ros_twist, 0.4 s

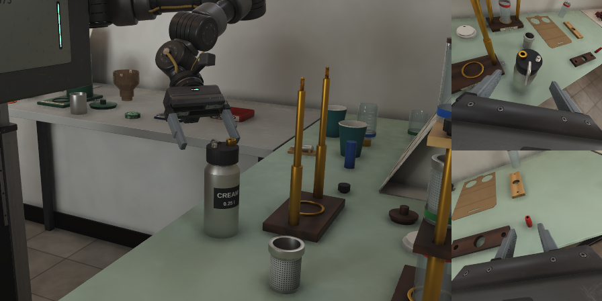R 526 -559 75, 83 -7 -55, -8 -100 0, 44. L 531 51 168, 65 -47 -60, -58 -82 1, 100. Camera 1044 -827 454, -46 84 -29, 88 48 2

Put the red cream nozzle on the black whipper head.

right_twist: {linear: {x: 0.011, y: -0.013, z: -0.011}, angular: {x: 0.01, y: 0.01, z: -0.03}}
right_gripper: {position: 0.044}
left_twist: {linear: {x: -0.004, y: 0.002, z: -0.009}, angular: {x: -0.01, y: -0.05, z: -0.02}}
left_gripper: {position: 0.100}
